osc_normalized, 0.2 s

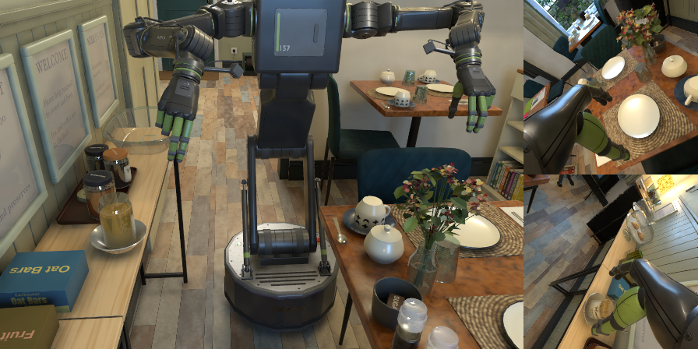R 600 -343 1027, 0 -27 -96, 100 0 0, 92, tips 15 -7 124, 24 100 126, 6 100 126, -10 40 66, -22 39 59. L 469 373 1030, 1 0 -100, -100 0 -1, 90, tips 15 6 124, 24 -99 125, 7 -100 126, -10 -40 66, -22 -39 59. Camera 1405 -245 1365, -89 9 -45, 9 100 2

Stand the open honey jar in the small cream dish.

[-0.002, 0.016, 0.008, 0.000, 0.000, 0.000, -0.92, 0.000, 0.000, 0.000, 0.000, 0.000, 0.000, 0.000, 0.000, 0.000, 0.000, 0.000, 0.000, 0.000, 0.000, 0.000, 0.000, 0.000, 0.000, 0.000, 0.000, 0.000, -0.88, 0.000, 0.000, 0.000, 0.000, 0.000, 0.000, 0.000, 0.000, 0.000, 0.000, 0.000, 0.000, 0.000, 0.000, 0.000]
